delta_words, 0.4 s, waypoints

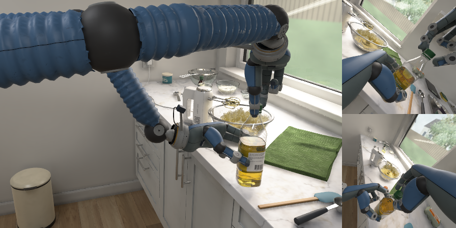R 271 303 958, 5 99 13, 36 -14 92, 43, tips 27 41 198, 42 110 200, 11 109 199, -18 65 107. L 265 476 967, 80 34 -49, -52 0 -86, 78, tips 26 -23 198, 42 -126 200, 11 -128 200, -19 -69 90. Camera 580, 1 33 94, 100 -2 0

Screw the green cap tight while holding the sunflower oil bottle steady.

R right 2 down 1 away 3 close 7t500504500i500494499m500495500r500500500 L away 1 close 15t501480497i499510499m500509498r500500500
